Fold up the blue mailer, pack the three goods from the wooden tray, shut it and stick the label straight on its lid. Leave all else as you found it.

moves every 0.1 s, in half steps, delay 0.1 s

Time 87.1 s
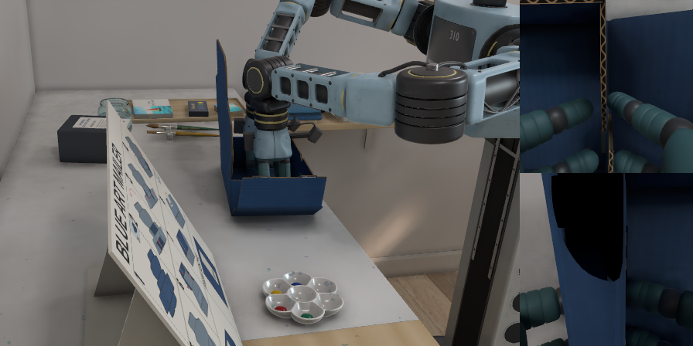C523 R505625554498599513511513402007t519494609i519518607m481519607r481496608e535531605 L513613494507600501512500401013t518511633i519482618m481485612r481514611e561552439

Lt500517491i500495497m500493500
Lt500506488i500500498m500498500r500503500
Lt500496487
Lt500492489i500501499
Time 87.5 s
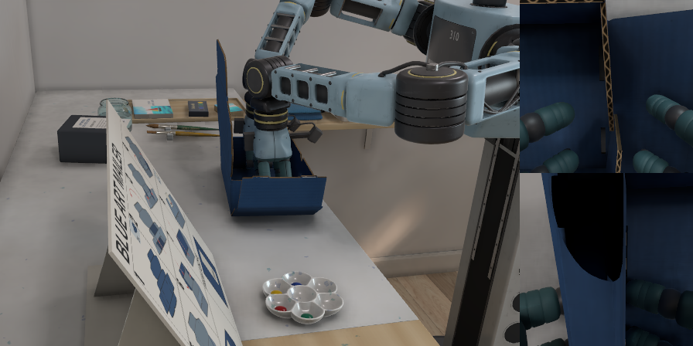C523 R505625554498599513511513402007t519494609i519518607m481519607r481496608e535531605 L513613494507600501512500401048t518537625i519472613m481473611r481527611e561552439

Lt500492491
Lt501496494
hold
hold
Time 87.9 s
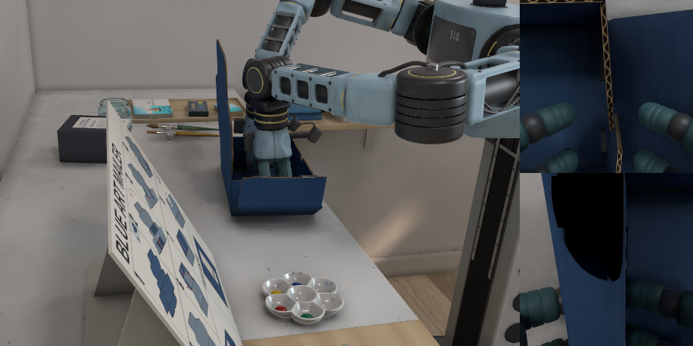C523 R505625554498599513511513402007t519494609i519518607m481519607r481496608e535531605 L513613494507600501512500401038t519527612i519473612m481473612r481527611e561552439

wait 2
L499500502
L499498502
hold
L497488501
L497472501499500502500
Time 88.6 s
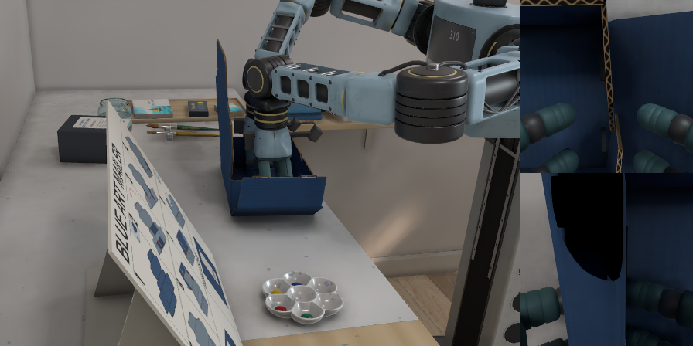C523 R505625554498599513511513402007t519494609i519518607m481519607r481496608e535531605 L514613494507600501512500401037t519527611i519473612m481473612r481527611e561552439

L496446500498500504500
L496420500499500506500
L496400498499500506500
L496390498499500506500
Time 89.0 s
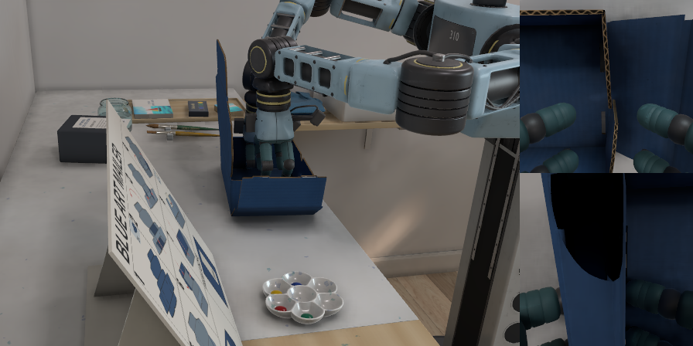C523 R505625554498599513511513402007t519494609i519518607m481519607r481496608e535531605 L513600494504600500512500401037t519527611i519473612m481473612r481527611e562547438

L500400482508500506500
L502426452525500508500
L507460420543500509500
L510488397555500506500
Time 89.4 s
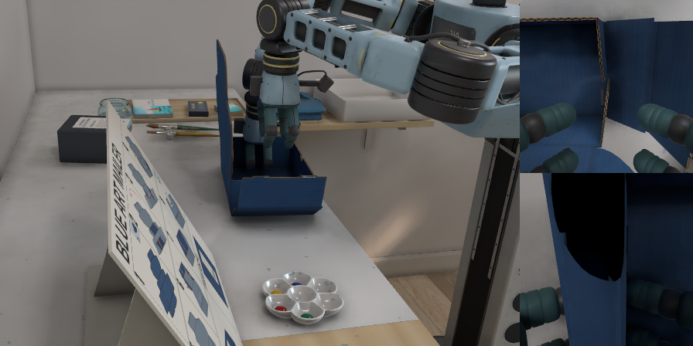C523 R505625554498599513511513402008t519494609i519518607m481519607r481496608e535531605 L514586488499599512512512401037t519527611i519473612m481473612r481527611e570544430

L511506387562500507500
L511514382564498506500
L511528387566498507500
L510548397568500508500
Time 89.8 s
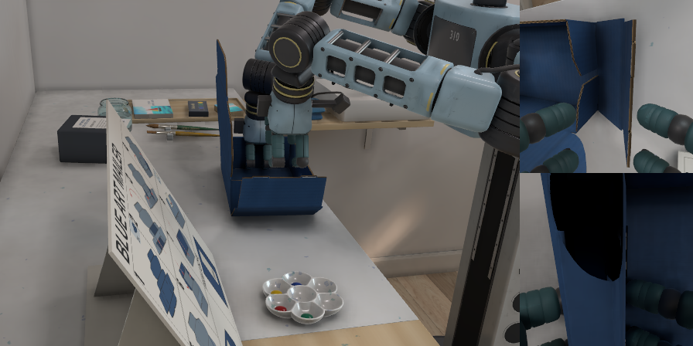C523 R505625554498599513511513402008t519494609i519518607m481519607r481496608e535532605 L516587471496590544511544411037t519527611i519473612m481473612r481527611e585548420

L507568420563500508500
L502580452554498508500
L498584486546498506500
L495584518540498505500
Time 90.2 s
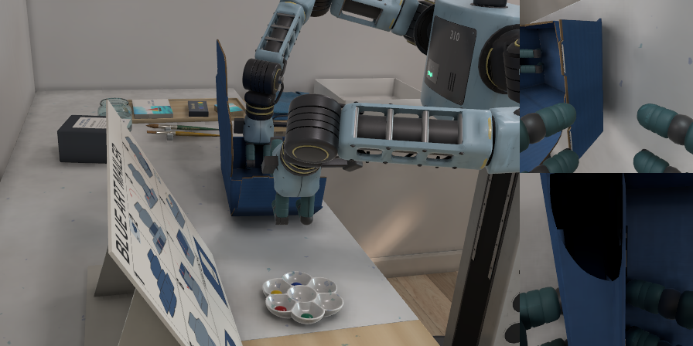C523 R505625554498599513511513402007t519494609i519518607m481519607r481496608e535532606 L517597459492568573508574433037t519527611i519473612m481473612r481527611e597554415

L492570546531498505500
L490546567519498503500e485520508
L488520579
L486500587
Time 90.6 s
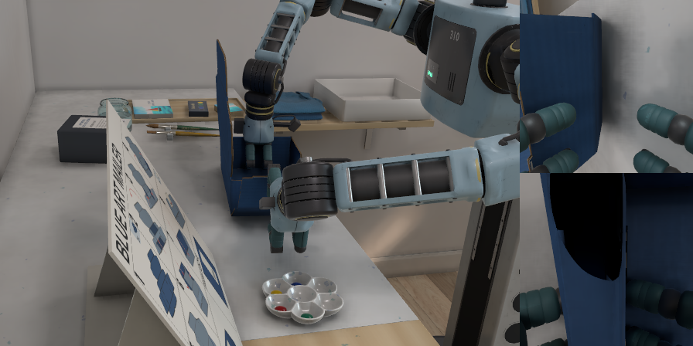C523 R505625554498599513511513402007t519494609i519518607m481519607r481496608e535531606 L516608467490553584507585447037t519527611i519473612m481473612r481527611e596559417

L486488587498500499500
L489478587
L488476584494500499500
L488478579488500498500
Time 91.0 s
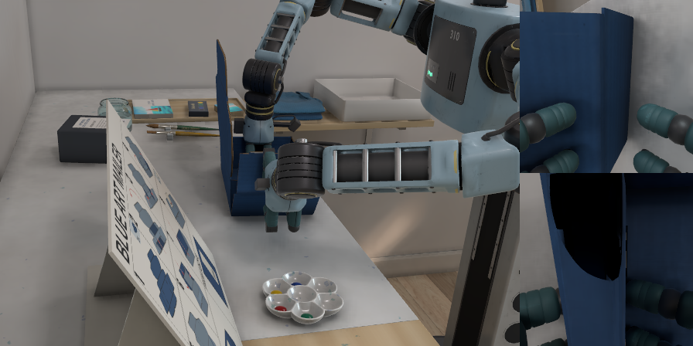C523 R505625554498599513511513402007t519494609i519518607m481519607r481496608e535531605 L514605483490555583507584446037t519527611i519473612m481473611r481527611e591560418

L489486573477500497500
L489494564466500496500
L492502554460500495500m500499500
L492508541455500495500
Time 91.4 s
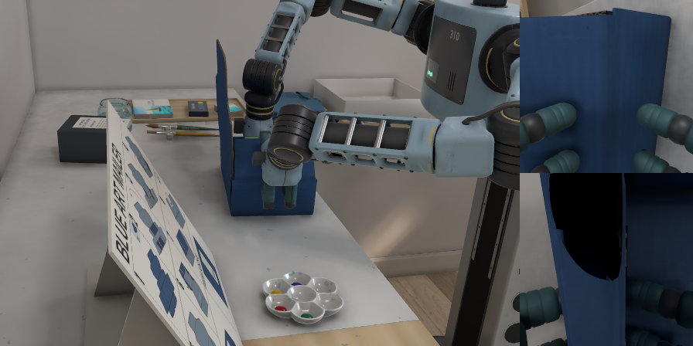C523 R505625554498599513511513402007t519494609i519518607m481519607r481496608e535531605 L513604493492566575508575435037t519527611i519473612m481474611r481527611e587558420

L494514529454500494500
L495520518454500494500
L495524509454500494500
L495526504457500496500i500499500
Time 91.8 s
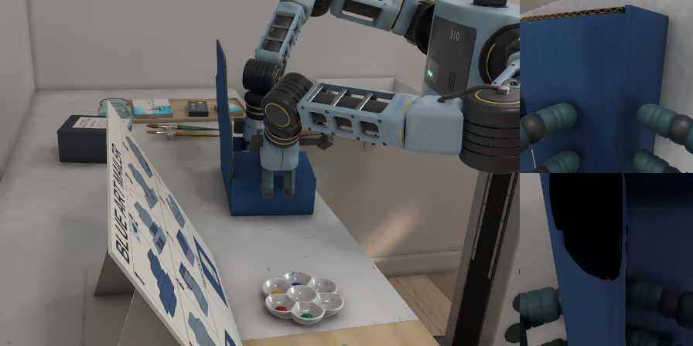C523 R505625554498599513511513402007t519494609i519518607m481519607r481496608e535531605 L513607497494585552511553416037t519527611i519474611m481474611r481527611e577554424

L496530503460500495500e458480528
L498532504463500494500
L498534504464500495500
L497536501464500495500
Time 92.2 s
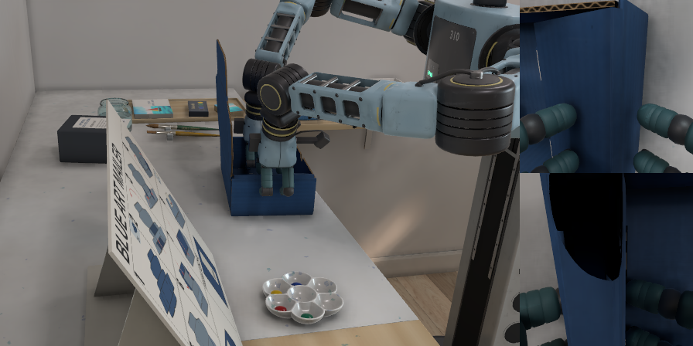C523 R505625554498599513511513402007t519494609i519518607m481519607r481496608e535532605 L513611497496594535512535407037t519527611i519474611m481473611r481527611e572552428

L496538498463500497500
L498538495463500497500
L499536493464500495500i500498501m500499501
L500532491466500496500
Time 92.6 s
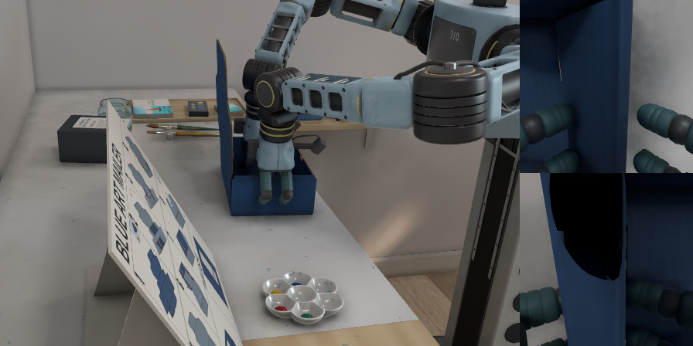C523 R505625554498599513511513402007t519494609i519518607m481519607r481496608e535532605 L513618496499599512512512401037t519527611i519473611m481473611r481527611e565550435

L499526493472500497500
L498516495
hold
hold
